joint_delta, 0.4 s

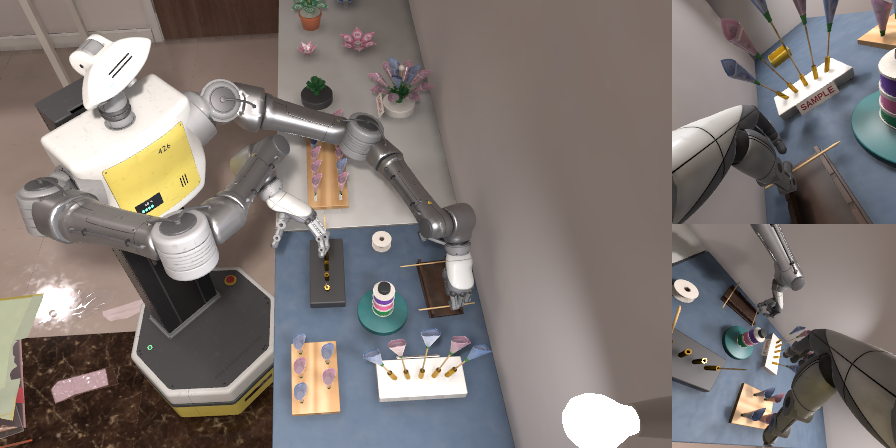R joints 107 10 -80 106 -122 98 -101, 443 151 279, 27 -36 -89, 86 51 5, 104, tips 9 -10 133, 25 112 135, 7 113 135, -11 113 131. L joints 46 52 -44 70 84 -51 -27, 753 390 70, 0 0 -100, -77 64 0, 5, tips 17 -36 123, 19 -65 124, 7 -47 80, -11 -44 72. Torso joints 738. Base. Camera 1070 -346 1397, -43 43 -79, 73 68 -3

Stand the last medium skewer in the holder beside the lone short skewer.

L492477499467499515474499t500501499i500500500m500500500r500500500 B500500500
